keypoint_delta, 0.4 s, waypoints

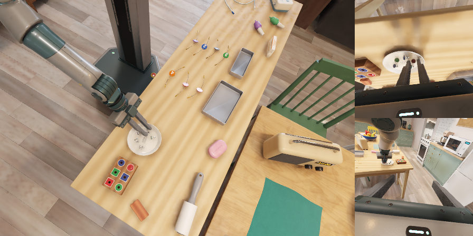R -579 526 513, 46 39 -80, -85 -7 -52, 128. L -55 778 269, 51 82 -27, 46 0 89, 21. Camera 802, 9 92 39, 100 -10 0

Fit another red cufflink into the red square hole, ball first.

R500500500 L501500499489501483508501520
